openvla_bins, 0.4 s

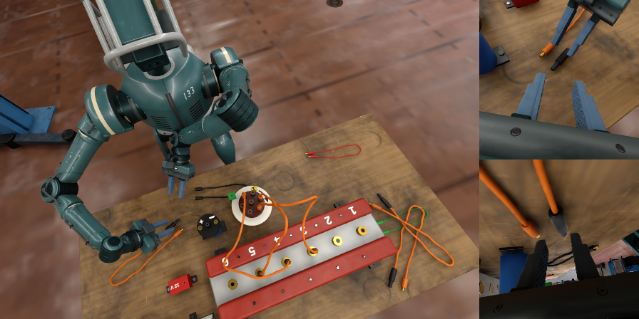R -276 258 860, 56 -9 82, -65 -66 38, 29. L -238 125 840, -18 94 28, -93 -26 27, 35. Base. Camera 1711, -7 -43 -90

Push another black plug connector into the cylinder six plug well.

126 131 137 131 132 126 68 128 128 128 128 128 128 80 128 128 128
